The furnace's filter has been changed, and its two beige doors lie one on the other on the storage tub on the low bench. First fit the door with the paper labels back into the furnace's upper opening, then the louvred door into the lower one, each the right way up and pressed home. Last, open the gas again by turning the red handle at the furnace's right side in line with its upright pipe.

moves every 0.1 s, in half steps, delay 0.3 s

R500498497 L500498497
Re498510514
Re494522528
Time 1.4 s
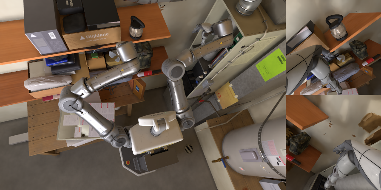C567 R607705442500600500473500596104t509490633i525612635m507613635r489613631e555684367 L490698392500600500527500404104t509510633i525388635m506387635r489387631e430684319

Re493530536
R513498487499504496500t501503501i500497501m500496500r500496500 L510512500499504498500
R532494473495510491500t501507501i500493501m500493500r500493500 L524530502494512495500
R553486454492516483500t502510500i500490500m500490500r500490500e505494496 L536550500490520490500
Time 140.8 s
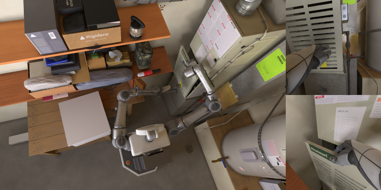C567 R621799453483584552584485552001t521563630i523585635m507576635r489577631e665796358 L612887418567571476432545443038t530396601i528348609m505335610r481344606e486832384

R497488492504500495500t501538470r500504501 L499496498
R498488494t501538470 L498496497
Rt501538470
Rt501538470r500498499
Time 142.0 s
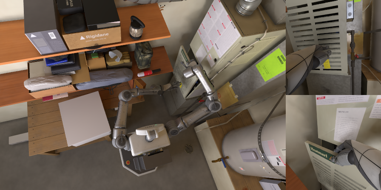C567 R621799453484584552583483553001t521563630i523586635m507575635r489576631e665796358 L614887423568571480434546440038t530396601i528348609m505335610r481344606e489832383

Rt501538470r500502500
Rt501538470r500505501
Rt502538470
Rt502538470r500497500
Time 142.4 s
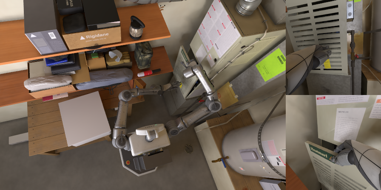C567 R621799453484584552583483553001t521563630i523586635m507575635r489573630e665796358 L614887423568571480434546440038t530396601i528348609m505335610r481344606e489832383

Rt502538470r500494499
Rt502538470r500497499
Rt502538470r500504500
Rt502538470r500505501
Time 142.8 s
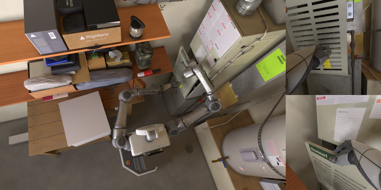C567 R621799453484584552583483553001t521563630i523586635m507575635r489577631e665796358 L614887423568571480434546440038t530396601i528348609m505335610r481344606e489832384

Rt502538470r500502501
Rt502538470r500495499
Rt502538470r500495499
Rt502538470r500501500
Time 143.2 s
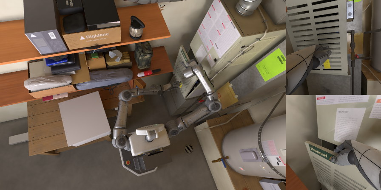C567 R621799453484584552583483553001t521563630i523586635m507575635r489577631e665796358 L614887423568571480434546440038t530396601i528348609m505335610r481344606e489832384

Rt502538470r500505501
Rt502538470
Rt502538470r500499500
Rt502538470r500494499
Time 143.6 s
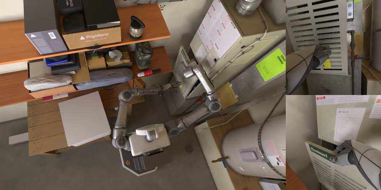C567 R621799453484584552583483553001t521563630i523586635m507575635r489574631e665796358 L614887423568571480434546440038t530396601i528348609m505335610r481344606e489832384

Rt502538470r500495499
Rt502538470r500503500
Rt502538470
Rt502538470
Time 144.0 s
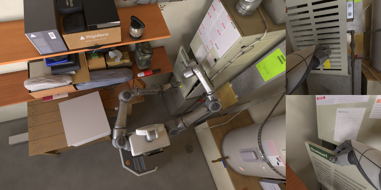C567 R621799453484584552583483553001t521563630i523586635m507575635r489575631e665796358 L614887423568571480434546440038t530396601i528348609m505335610r481344606e489832384

Rt502538470r500495499
Rt502538470
Rt502538470
Rt502538470r500505501
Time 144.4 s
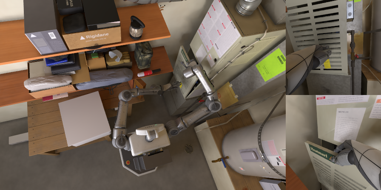C567 R621799453484584552583483553001t521563630i523586635m507575635r489577631e665796358 L614887423568571480434546440038t530396601i528348609m505335610r481344606e489832384

Rt502539469r500506502
Rt502538470r500504501
Rt502538470r500497499
Rt502538470
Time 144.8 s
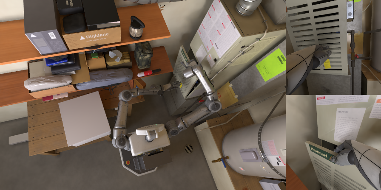C567 R621799453484584552583483553001t521563630i523586635m507575635r489574630e665796358 L614887423568571480434546440038t530396601i528348609m505335610r481344606e489832384

Rt502538470
Rt502538470r500501500
Rt502538470r500502501
Rt502538470
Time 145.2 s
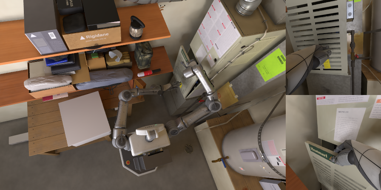C567 R621799453484584552583483553001t521563630i523586635m507575635r489575630e665796358 L614887423568571480434546440038t530396601i528348609m505335610r481344606e489832384

Rt502538470r500499500
Rt502538470r500499500
Rt502538470r500501500
Rt502538470r500503500
Rt502538470r500502500 L499496496
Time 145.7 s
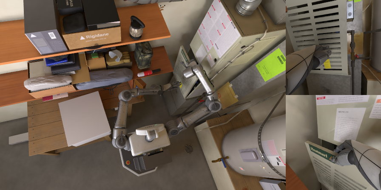C567 R621799453484584552583483553001t521563630i523586635m507575635r489576631e665796358 L614887423568571480434546440038t530396601i528348609m505335610r481344606e489832384

R498490491504502495500t502538470r500497499 L506494498
R500490490t502538470r500494499 L518490501
R500490490502504496500t502538470 L525488503
R501490492502504496500t502538470r500503501 L525488503
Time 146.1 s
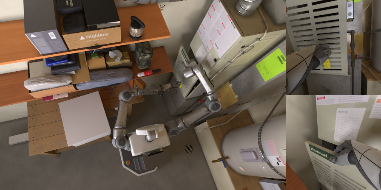C567 R621799453484584552583483553001t521563630i523586635m507575635r489577631e665796358 L614887423568571480434546440038t530396601i528348609m505335610r481344606e489832384

R498490491504504495500t502539469r500506501 L520488502
R498490491504504495500t502538470r500505501 L514490502
R498490491t502538470r500498500 L512492499
Rt502538470r500493499 L510494500
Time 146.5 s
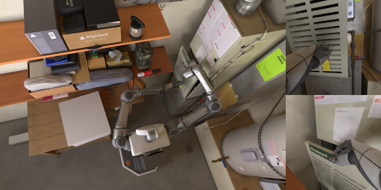C567 R622800453486584552584483551001t521563630i523586635m507575635r489573630e665796358 L619886425568571479434545440038t530396601i528348609m505335610r481344606e494833383

Rt502539470r500496499 L509494498
Rt502539470r500504500 L509494498
Rt502539469r500506501 L506494498
Rt502538470r500503501
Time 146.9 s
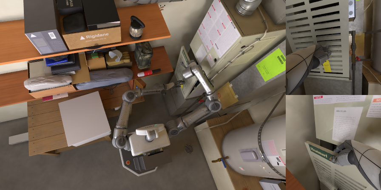C567 R622800452487584553585482549001t521563630i523585635m507576635r489574631e665796358 L622885426568571479434545440038t530396601i528348609m505335610r481344606e497834383

Rt502538470i500478497r500494499
Rt502538470 Lm500498498
Rt502539470r500500499 Lm500497497
Rt502539469m499480491r500506501
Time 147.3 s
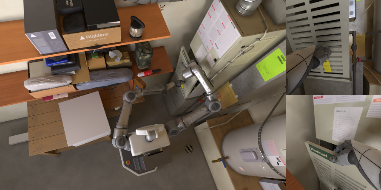C567 R622800453487584553585482549001t521563630i524585635m507576635r489578631e665796358 L623884426569570480436546439037t530396601i528348609m505336612r481344606e498834383

Rt502538469r500504501 Lm501497496
Rt502538469r500497500 Lm501497496
Rt502538469r500493498 Lm501496496
Rt502538470r500497499 Lm501497497
